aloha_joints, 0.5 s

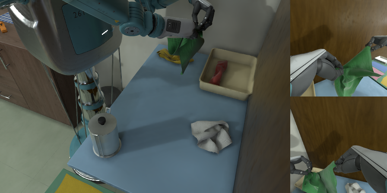R joints 120 12 -133 103 157 19 23, 480 110 1225, -10 79 -61, 96 24 15, 0, tips 13 45 125, 22 50 126, 4 47 125. L joints 1 37 17 121 76 -64 27, 433 265 1169, 16 -76 -62, -98 -6 -18, 0, tips 16 -45 122, 21 -57 125, 4 -54 123. Torso joints 458. Base. Camera 791 -495 1582, -45 55 -70, 77 63 0
[0.024, 0.643, 0.305, 2.119, 1.322, -1.121, 0.479, 0.00, 0.016, -0.045, 0.122, 0.021, -0.057, 0.125, 0.004, -0.054, 0.123, 2.090, 0.210, -2.323, 1.794, 2.734, 0.337, 0.401, 0.00, 0.013, 0.045, 0.125, 0.022, 0.050, 0.126, 0.004, 0.047, 0.125, 0.458, 0.000, 0.000, 0.000]

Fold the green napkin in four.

[-0.083, 0.538, 0.323, 2.002, 1.407, -1.045, 0.336, 0.00, 0.018, -0.062, 0.114, 0.020, -0.041, 0.118, 0.005, -0.050, 0.121, 2.463, -0.004, -2.462, 1.858, 2.880, 0.318, 0.535, 0.00, 0.018, 0.073, 0.112, 0.019, 0.030, 0.115, 0.005, 0.038, 0.120, 0.458, 0.000, 0.000, 0.000]
